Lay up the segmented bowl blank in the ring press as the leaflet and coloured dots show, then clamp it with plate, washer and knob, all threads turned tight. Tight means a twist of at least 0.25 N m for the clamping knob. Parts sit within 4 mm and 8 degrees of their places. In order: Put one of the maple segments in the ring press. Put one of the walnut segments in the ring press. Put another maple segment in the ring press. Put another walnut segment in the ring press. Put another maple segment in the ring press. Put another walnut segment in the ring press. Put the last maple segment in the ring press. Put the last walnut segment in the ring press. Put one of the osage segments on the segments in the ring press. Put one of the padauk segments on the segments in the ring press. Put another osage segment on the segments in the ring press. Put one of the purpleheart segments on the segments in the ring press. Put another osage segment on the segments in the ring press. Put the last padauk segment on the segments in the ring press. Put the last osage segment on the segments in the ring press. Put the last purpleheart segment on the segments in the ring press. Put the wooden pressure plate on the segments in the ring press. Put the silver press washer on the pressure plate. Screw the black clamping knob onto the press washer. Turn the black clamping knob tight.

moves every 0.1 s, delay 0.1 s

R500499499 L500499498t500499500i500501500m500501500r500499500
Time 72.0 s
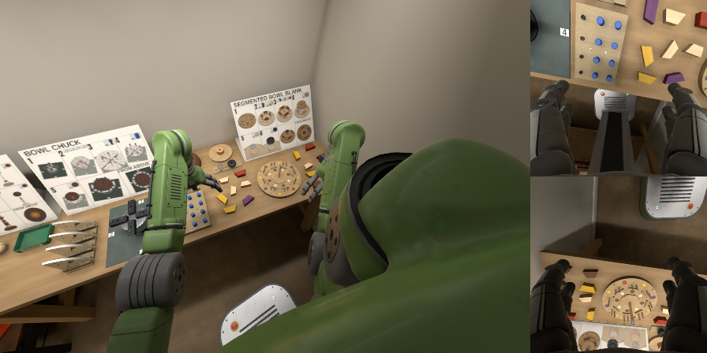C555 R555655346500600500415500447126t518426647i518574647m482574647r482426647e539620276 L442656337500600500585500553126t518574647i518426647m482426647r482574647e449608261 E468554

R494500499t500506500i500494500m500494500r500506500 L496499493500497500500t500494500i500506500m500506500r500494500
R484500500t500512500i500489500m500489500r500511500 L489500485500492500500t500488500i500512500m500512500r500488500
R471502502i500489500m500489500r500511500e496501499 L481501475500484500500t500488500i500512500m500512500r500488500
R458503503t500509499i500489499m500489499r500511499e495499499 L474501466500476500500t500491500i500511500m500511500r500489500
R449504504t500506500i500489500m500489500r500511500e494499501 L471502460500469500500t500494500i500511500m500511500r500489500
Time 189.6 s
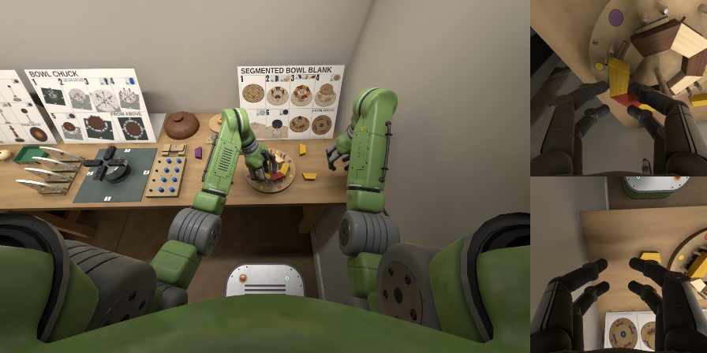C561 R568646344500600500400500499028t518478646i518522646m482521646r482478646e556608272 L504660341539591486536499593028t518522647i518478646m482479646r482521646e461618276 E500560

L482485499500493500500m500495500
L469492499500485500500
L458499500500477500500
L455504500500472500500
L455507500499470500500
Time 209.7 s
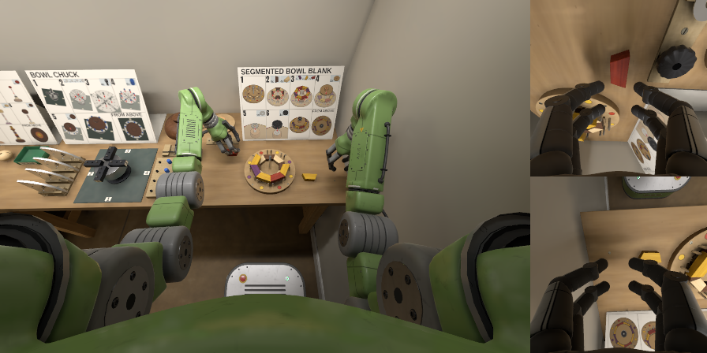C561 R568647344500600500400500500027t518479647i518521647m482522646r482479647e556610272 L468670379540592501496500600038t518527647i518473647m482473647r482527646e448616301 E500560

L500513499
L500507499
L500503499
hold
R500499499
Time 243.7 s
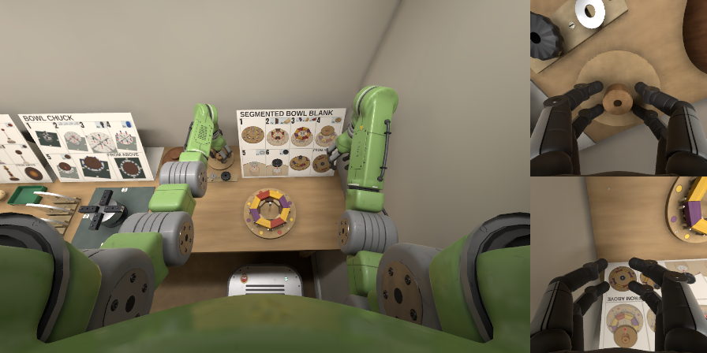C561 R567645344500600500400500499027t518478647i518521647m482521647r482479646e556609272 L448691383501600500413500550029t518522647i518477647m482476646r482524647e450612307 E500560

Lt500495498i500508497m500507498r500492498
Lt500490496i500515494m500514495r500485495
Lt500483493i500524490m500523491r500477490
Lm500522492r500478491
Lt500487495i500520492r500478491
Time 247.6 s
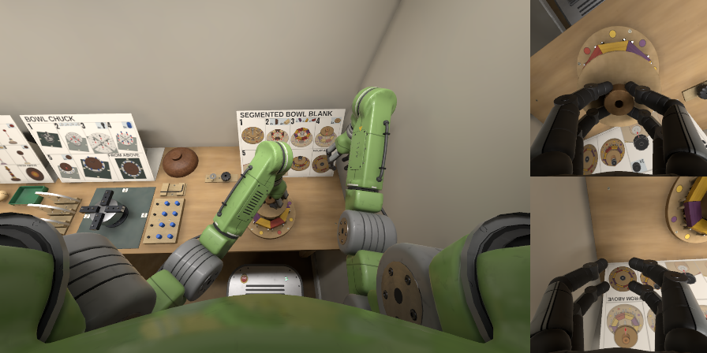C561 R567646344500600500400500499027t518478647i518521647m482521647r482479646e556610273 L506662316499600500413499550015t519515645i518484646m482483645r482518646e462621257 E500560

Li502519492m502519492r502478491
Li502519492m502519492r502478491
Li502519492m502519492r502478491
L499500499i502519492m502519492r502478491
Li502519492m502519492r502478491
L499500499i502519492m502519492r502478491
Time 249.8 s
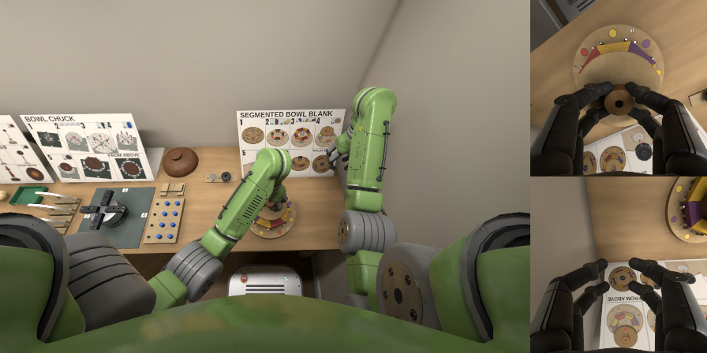C561 R567646344500600500400500499027t518478647i518521647m482521647r482479646e556610273 L506669316500600500413500550015t519516646i518485646m482483645r482518646e462625256 E500560

L500505499i502519492m502519492r502478491
L500505499i502519492m502519492r502478491
L499505499i502519492m502519492r502478491
L499505499i502519492m502519492r502478491
L500505499i502519492m502519492r502478491
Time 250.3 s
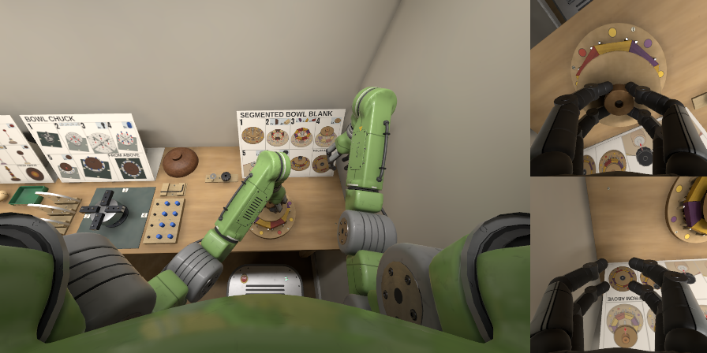C561 R567646344500600500400500499027t518478647i518521647m482521647r482479646e556610273 L506672316500600500413500550015t519516646i518485646m482483645r482518646e462626255 E500560

L500505499i502519492m502519492r502478491
L500505499i502518492m502519492r502478491
L500505499i502518492m502519492r502478491
L500505499i502519492m502519492r502478491
L499505499i502519492m502519492r502478491
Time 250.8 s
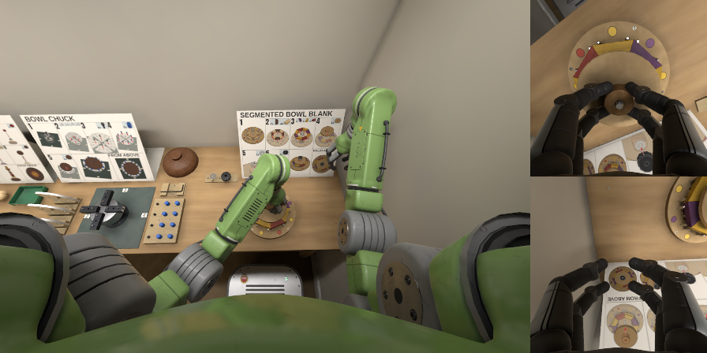C561 R567646344500600500400500499027t518478647i518521647m482521647r482479646e556610273 L506675316500600500413500550015t519516646i518485646m482483645r482518646e462628255 E500560

L499505500i502519492m502519492r502478491
L500505500i502519492m502519492r502478491
L500505499i502519492m502519492r502478491
Li502519492m502519492r502478491
Li502519492m502519492r502478491
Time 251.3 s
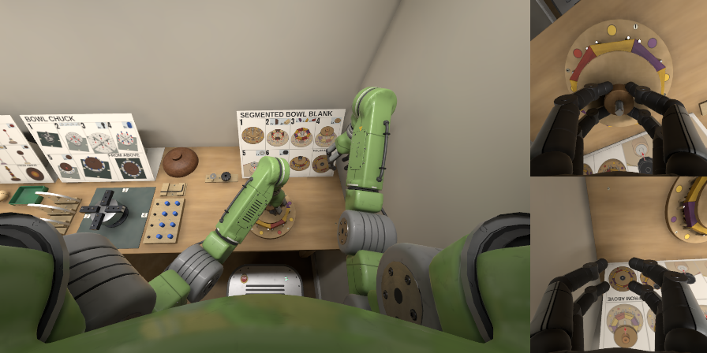C561 R567646344500600500400500499027t518478647i518521647m482521647r482479646e556610273 L506678316500600500413500550015t519516646i518485646m482483645r482518646e461629255 E500560

Li502518492m502519492r502478491
Li502518492m502519492r502478491
L500500499t499491496i502514494m502514494r502483493
Lt500497499i501505498m501505498r501494498
Lt500501500i500499500m500499500r500501500
Lt500501500i500499500m500499500r500501500
Lt500502500i500498500m500498500r500502500
L499500499t500502500i500498500m500498500r500502500
Lt499506500i500494500m500495500r500505500
Lt499507500i500493500m500493500r500506500
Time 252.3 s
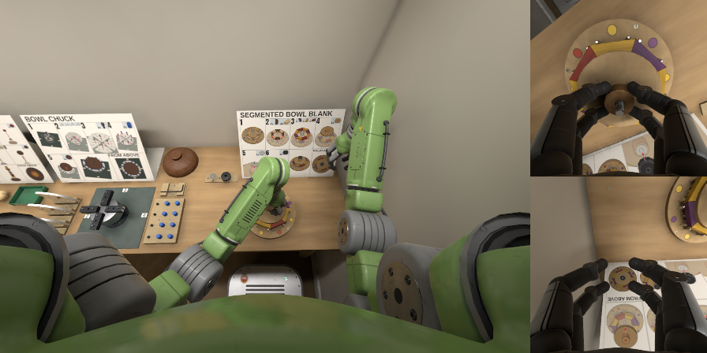C561 R567646344500600500400500499027t518478647i518521647m482521647r482479646e556610273 L506678316500600500413500550023t519520646i518481646m482479645r482522646e461629255 E500560

Lm500494501r500504501
Lt500502501i500497501m500498501r500501501
L500499499
L500496499r500499500
L499491499
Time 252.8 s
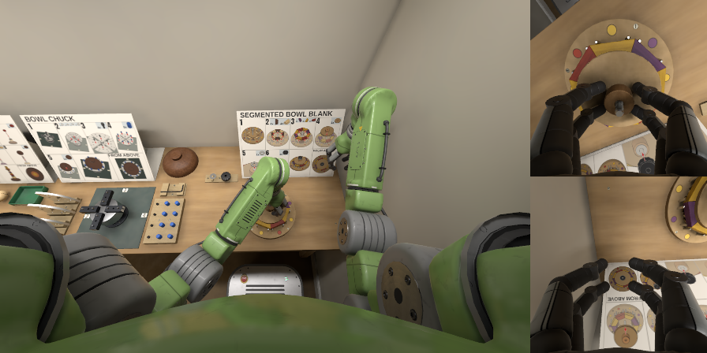C561 R567646344500600500400500499027t518478647i518521647m482521647r482479646e556610273 L506677316500600500413500550034t518525647i518475647m482475646r482525647e461629255 E500560

L499486499
L499484499
L500489500
hold
hold
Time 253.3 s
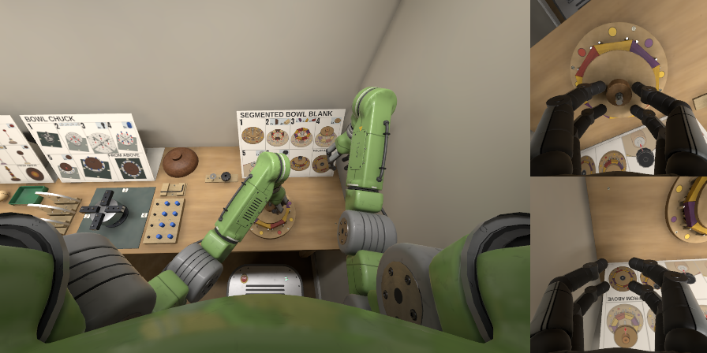C561 R567646344500600500400500499027t518478647i518521647m482521647r482479646e556610273 L506672316500600500413500550034t518525647i518475647m482475646r482525647e462627256 E500560

Lt500501500m500499500
Lt500507502i500493502m500493502r500507502
Lt500522504i500477504m500477504r500523504
Lt500537502i500461502m500462502r500539502
Lt500540498i500459498m500459498r500541498
L499499499i500471495m500470496r500529495
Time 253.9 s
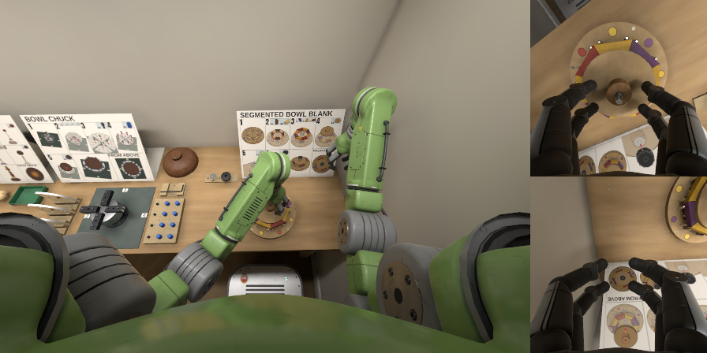C561 R567646344500600500400500499027t518478647i518521647m482521647r482479646e556610273 L506672316500600500413500550089t518553651i518448651m482448651r482552651e462627256 E500560

Lt500516496i500485496r500515496
hold
hold
Lt501500500
L500499499t500493500i500503500m500503500r500497500
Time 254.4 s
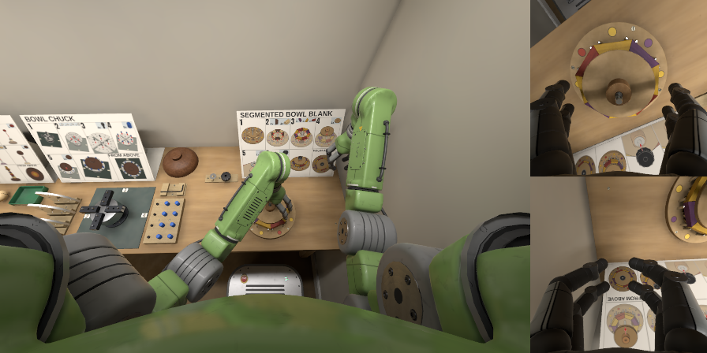C561 R567646344500600500400500499027t518478647i518521647m482521647r482479646e556610273 L506672316500600500413500550126t518575646i518426647m482426647r482574646e462627256 E500560

L499494499500498500500t500486500i500509500m500508500r500491500
L497489501500497500500i500512500m500512500r500488500
L489489506500496500500t500490500i500511500m500511500r500489500
L482492511500494500500t500494500i500511500m500511500r500489500
L476496515500491499500t500495500i500511500m500511500r500489500
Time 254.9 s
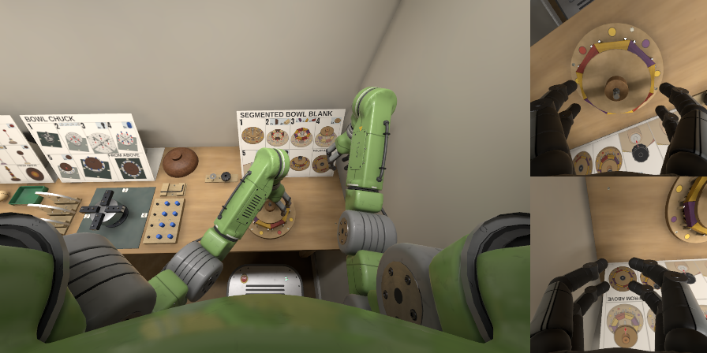C561 R567646344500600500400500499027t518478647i518521647m482521647r482479646e556610273 L503668318500600500411500545105t518560646i518439647m482439647r482561647e461625257 E500560

L473500517500490500500t500496500i500511500m500511500r500489500
L473502517501489500500t500495500i500511500m500511500r500489500
L474504517501488500500t500493500i500511496m500511497r500488496
L473505517501487501500t500492500i500501500m500511493r500488492
L474505517501487501500t500492500i500494500m500512487r500488486
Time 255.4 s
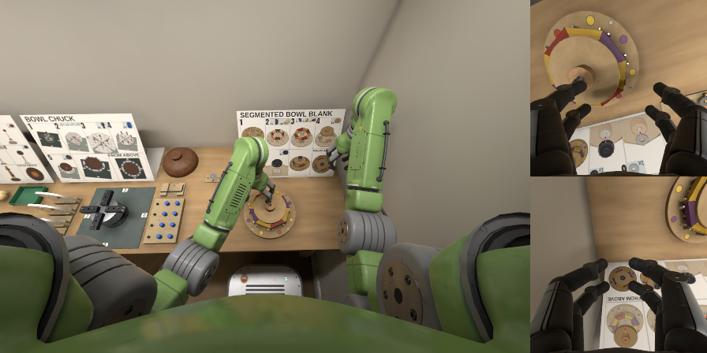C561 R567646344500600500400500499027t518478647i518521647m482521647r482479646e556610273 L488669328501600500403501524078t518550647i518455645m482458644r482541643e459626259 E500560

L474504516501486500500t500492497i500492502m500512486r500489487
L475504516501486500500t500492494m500511490r500490491
L475504516501486500500t500492490m500509495r500496496
L475505516501486500500t500490488m500503499r500497499
L475505516501486501500t500489490m500503500r500497500
